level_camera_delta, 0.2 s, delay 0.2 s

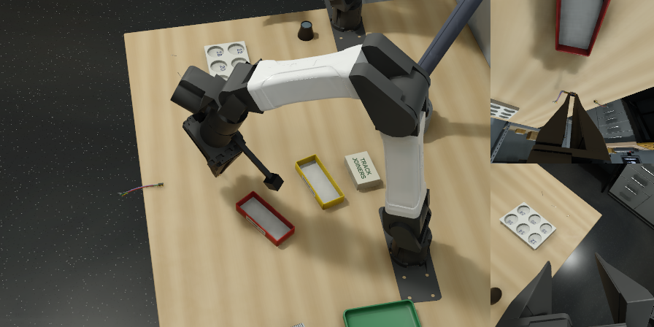R -41 1103 1383, -55 74 -39, -80 -31 52, 75. L -57 1169 909, -29 92 27, -74 -3 -67, 9. Camera 1223, -1 78 62, 100 1 0

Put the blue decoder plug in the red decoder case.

L566487443498461495496
